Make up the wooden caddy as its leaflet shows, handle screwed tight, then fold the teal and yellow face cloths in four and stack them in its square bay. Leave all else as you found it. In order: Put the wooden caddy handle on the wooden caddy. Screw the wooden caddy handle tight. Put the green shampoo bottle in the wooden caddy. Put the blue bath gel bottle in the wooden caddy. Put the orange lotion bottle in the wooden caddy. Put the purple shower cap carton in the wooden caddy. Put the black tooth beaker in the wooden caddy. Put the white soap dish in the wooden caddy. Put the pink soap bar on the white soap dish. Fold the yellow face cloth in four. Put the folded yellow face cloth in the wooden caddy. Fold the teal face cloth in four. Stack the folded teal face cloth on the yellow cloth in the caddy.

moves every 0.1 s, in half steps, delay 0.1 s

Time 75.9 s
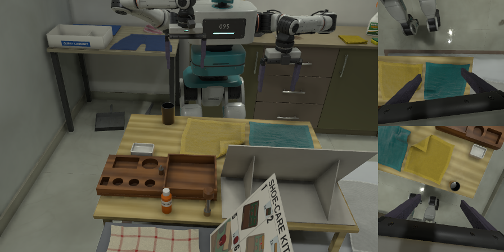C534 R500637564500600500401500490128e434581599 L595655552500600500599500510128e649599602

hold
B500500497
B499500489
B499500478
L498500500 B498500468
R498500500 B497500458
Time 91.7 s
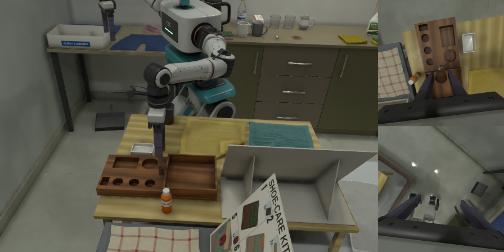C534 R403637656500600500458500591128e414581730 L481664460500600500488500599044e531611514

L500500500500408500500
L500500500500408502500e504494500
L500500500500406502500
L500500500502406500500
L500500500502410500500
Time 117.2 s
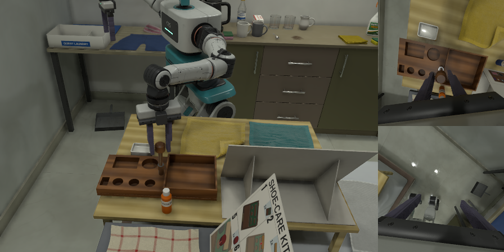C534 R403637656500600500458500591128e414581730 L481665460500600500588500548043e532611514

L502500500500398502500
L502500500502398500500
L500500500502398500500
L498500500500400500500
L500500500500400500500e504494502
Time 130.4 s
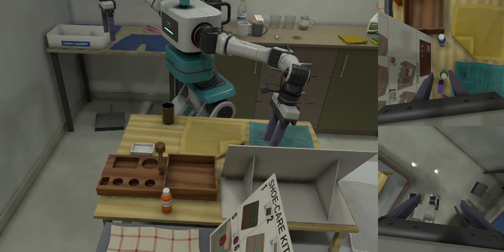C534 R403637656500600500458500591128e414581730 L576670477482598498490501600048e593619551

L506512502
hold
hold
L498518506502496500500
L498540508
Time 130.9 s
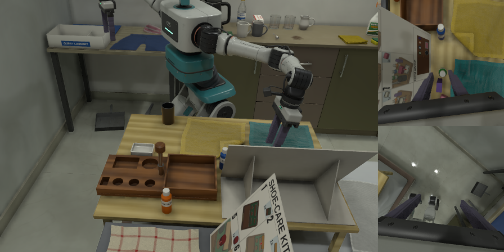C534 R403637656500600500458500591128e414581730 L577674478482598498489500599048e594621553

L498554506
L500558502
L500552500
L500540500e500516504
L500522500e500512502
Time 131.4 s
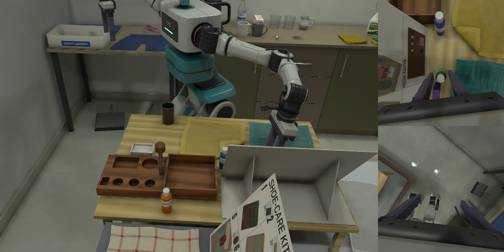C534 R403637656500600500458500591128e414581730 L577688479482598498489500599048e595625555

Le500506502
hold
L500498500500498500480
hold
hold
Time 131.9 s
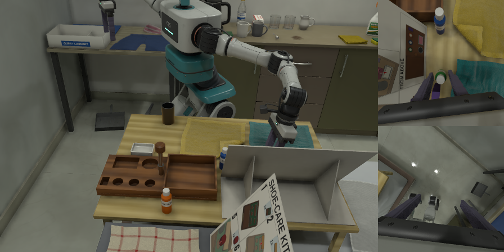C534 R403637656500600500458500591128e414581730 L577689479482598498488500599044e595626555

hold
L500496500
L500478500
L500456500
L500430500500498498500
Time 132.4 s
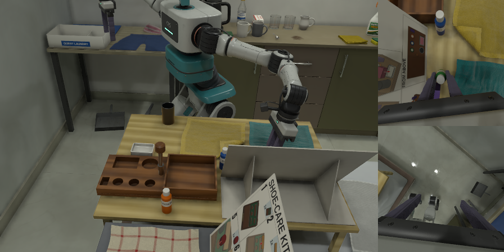C534 R403637656500600500458500591128e414581730 L577686478482598498488500599031e595625555

L498408498500496498500e496474490
L496400498500496500500e496460486
L490400494e492432490
L472406486500496500500e484426480
L452418474500494500500e472432470
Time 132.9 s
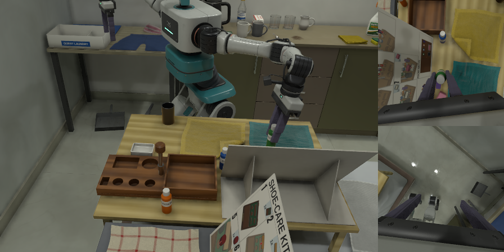C534 R403637656500600500458500591128e414581730 L574657477483599497484500599031e593610551

L432442462500494500500e462452456
L418464456500496500500
L412480452500496502500
L410490450500494500500
L408494452
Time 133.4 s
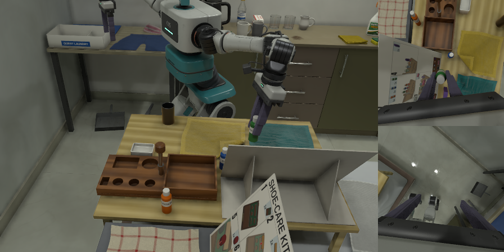C534 R403637656500600500458500591128e414581730 L552647465483599497479499598031e580603536

L406494454498496500500
L404494458e432530448
L408494464498496500500e420548444
L428496476500496500500e426550458
L450498486500496502500
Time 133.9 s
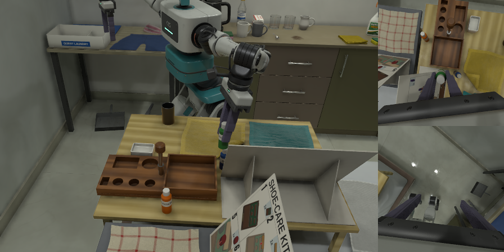C534 R403637656500600500458500591128e414581730 L527646454484599497476499597031e560612521

L460498488e454528480
Re500500500 L460496488498498500500e458512484
L454496488e456504486
Re500502500 L428490486498496500500e438498482
L406492486500496500500e420492484
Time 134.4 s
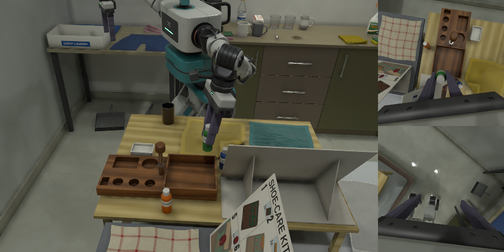C534 R403637656500600500458500591128e414581730 L513646451483599496473499596031e546616516

L398494488500496500500e416490488
L396494492498496500500
L398498494498496500500
L398508494500494500500
L406530494500494500500
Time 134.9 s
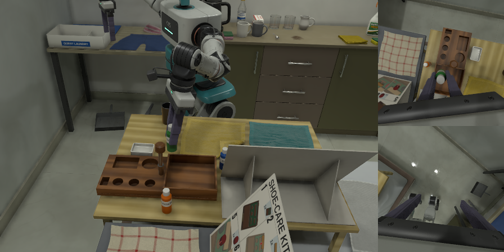C534 R403637656500600500458500591128e414581730 L485645449484599496469499595031e522611514

L422554496498494500500
L448580496
L472594498500496502500
L490596498500494502500
L498590500
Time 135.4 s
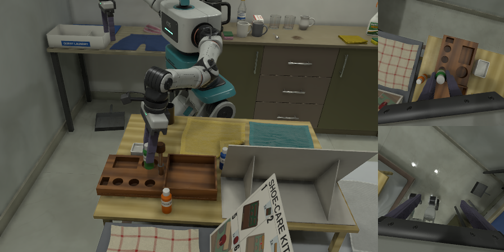C534 R403637656500600500458500591128e414581730 L472667448484599494464500593031e518622514

L500570500500498502500
L500546500
L502522500500498500500
hold
hold
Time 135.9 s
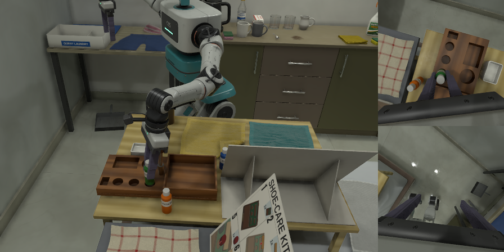C534 R403637656500600500458500591128e414581730 L472679448484599494463500593031e522627515

L500502502
L500508504
L500512504498500502500
L500514502
L500516500
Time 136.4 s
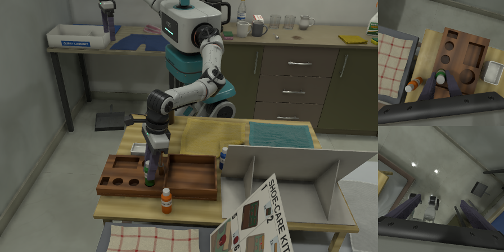C534 R403637656500600500458500591128e414581730 L472681449483598493463500593031e524629515

L500518500
L500520500
L500518500
L500510500
hold
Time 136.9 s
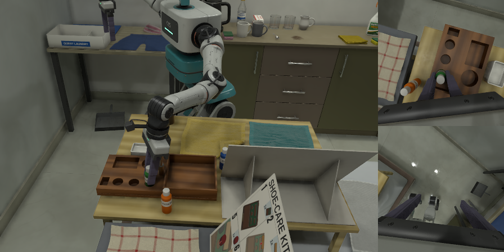C534 R403637656500600500458500591128e414581730 L472686449483598493463500593031e525631515

hold
hold
L500500500500500500510
hold
hold
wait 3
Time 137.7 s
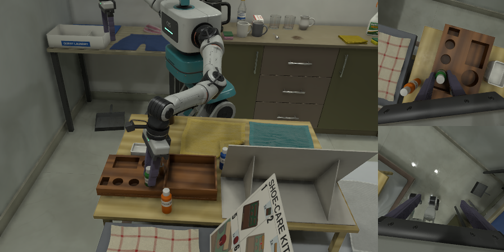C534 R403637656500600500458500591128e414581730 L472686448483598493463500593041e525631515

L500496500
L500480500
L500458500
L500432500
L502414500
L500404500
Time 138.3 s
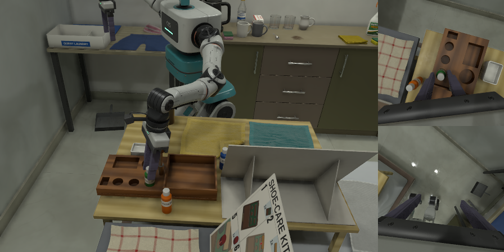C534 R403637656500600500458500591128e414581730 L472674448483598493463500593041e523625514

L502404502502498498508
L520412508502494498500
L542428514500492500500
L570462520500492500500
L588492526500494500500
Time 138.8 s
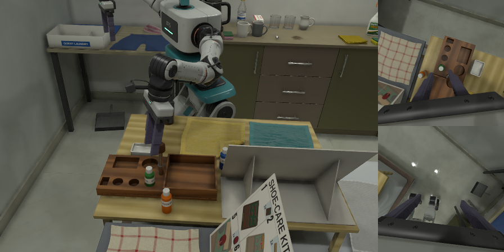C534 R403637656500600500458500591128e414581730 L477652450484598493459500591049e522617514

L596504530500494500500
L598506532502494500500
L596504534502494500500
L596504532502494500500
L596504534502494500500
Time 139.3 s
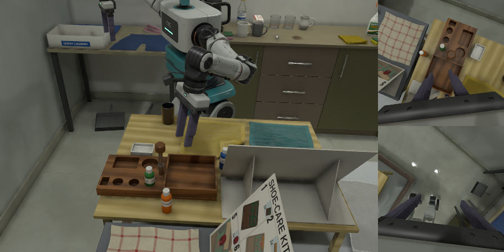C534 R403637656500600500458500591128e414581730 L502651458485598491453501588049e554616519

L594504534502494500500
L596504532502494500500
L596506530502494502500
L596506532502494500500
L596506532500494500500
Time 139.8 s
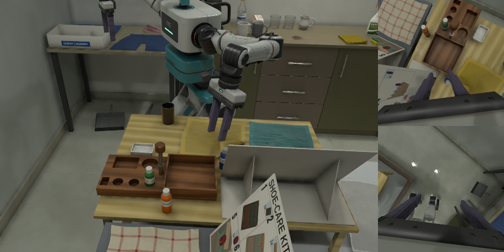C534 R403637656500600500458500591128e414581730 L532653468485598491447500585049e582600539

L590520528500494500500
L582538526502494500500
L560560520502494498500e528514534
L536574512500494498500e518520518
L516564504500496498500
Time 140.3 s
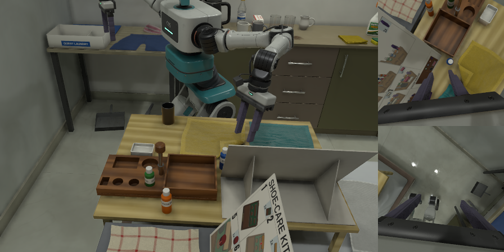C534 R403637656500600500458500591128e414581730 L552661475485598490443500582049e591600551

L506544502500496500500
L500522500
hold
hold
hold
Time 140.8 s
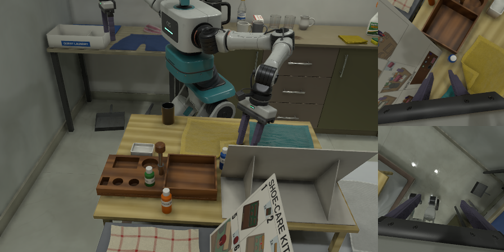C534 R403637656500600500458500591128e414581730 L554672476486598490441500581049e593603552

L492492502500506500500
L478488504500512500500
L458490508500518498500
L442494512500524498500
L436496512500524500500
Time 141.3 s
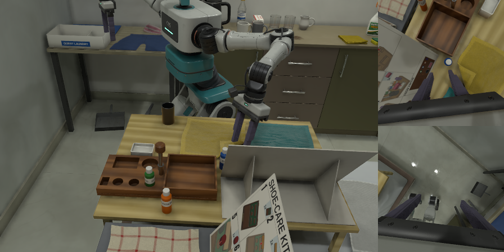C534 R403637656500600500458500591128e414581730 L545670477485599492452501588049e591602549

L442498510502522500500
L460508506502516500500
L480518504500508502500
L494514502
hold
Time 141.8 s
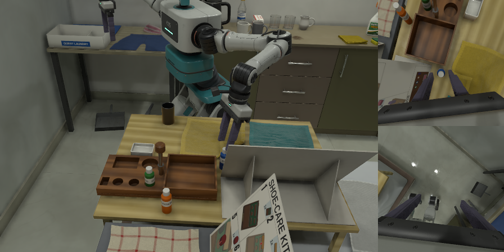C534 R403637656500600500458500591128e414581730 L536672479484599494463500593049e588603546

L500500500500500500500
hold
L500504500e500508498
L500520498
L502540496
L502554498
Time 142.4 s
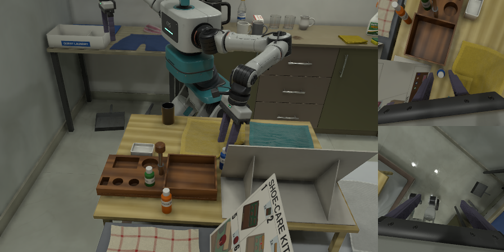C534 R403637656500600500458500591128e414581730 L536675479484599494463500593049e588604545

L500558500
L500552500
L500542500
L500524500
hold
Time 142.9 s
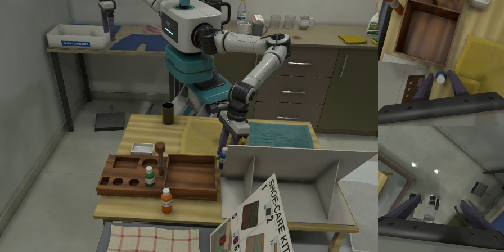C534 R403637656500600500458500591128e414581730 L536689479484599494463500593049e587606544

hold
L500498500500500500479
hold
hold
hold
hold
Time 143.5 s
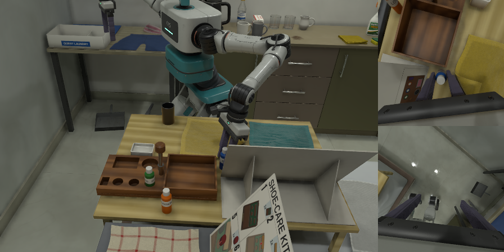C534 R403637656500600500458500591128e414581730 L536689479484599494463500593031e587606544

hold
L500496500
L500478500
L500456500500498500500e508500510
L498430498500496500500
L494410490500494500500
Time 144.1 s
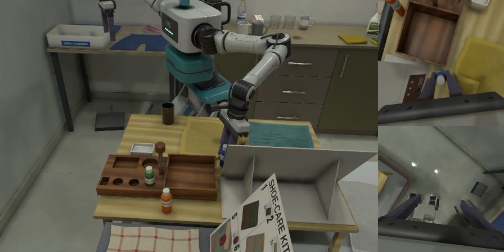C534 R403637656500600500458500591128e414581730 L536684479484599494463500593031e588605545

L482410474500492500500
L466420456500492500500
L452444438500492500500
L444466424500492500500e428528426
L440484416500490498500
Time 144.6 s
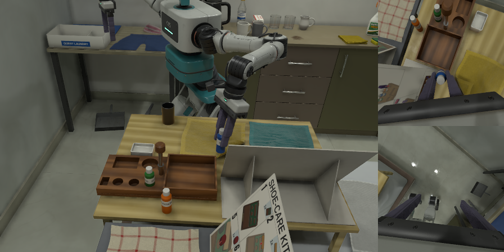C534 R403637656500600500458500591128e414581730 L528661467485599493456500590031e576606532

L436492414498490500500
L436494416496492500500
L434496420496492500500
L420498436498492500500
L408496456498490498500
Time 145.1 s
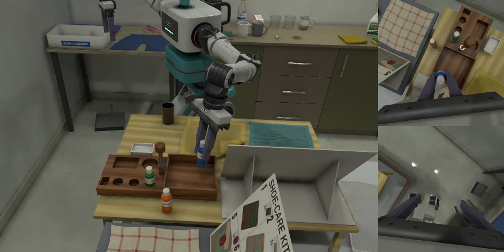C534 R403637656500600500458500591128e414581730 L510659445484598492448499586031e542618515

L400488482496490496500
L398488502496492498500
L400490512498494500500
L400492518498494500500
L398494522
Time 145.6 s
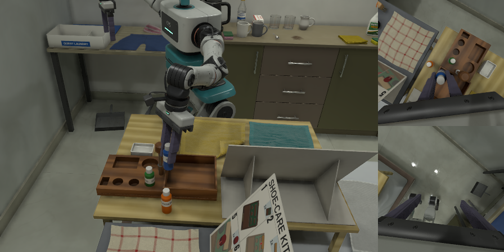C534 R403637656500600500458500591128e414581730 L482657444486599491442499581031e520616514

L400500522498498500500
L412524520
L430552516
L460576508
L486584502
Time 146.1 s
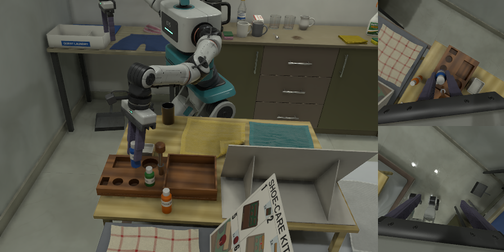C534 R403637656500600500458500591128e414581730 L459665449487599490441501580031e508620516

L500568500
L502546500
L500522500
hold
hold
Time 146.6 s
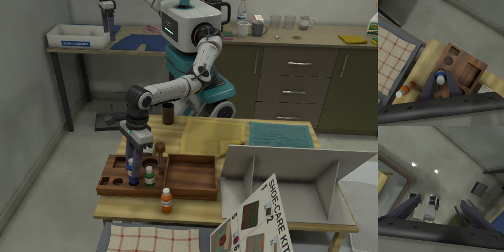C534 R403637656500600500458500591128e414581730 L458679449486599490441500580031e510626516

L500500500
hold
L500502500
L500506500
L500510500
L500512500
L500516500
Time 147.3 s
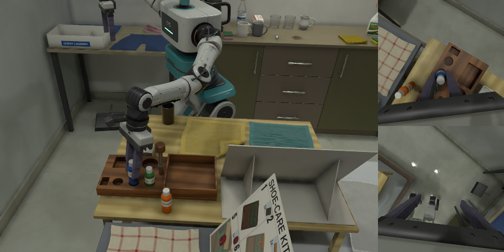C534 R403637656500600500458500591128e414581730 L458681449486599490441500580031e511627516

L500518500
L500520500
L500520500
L500514500
hold
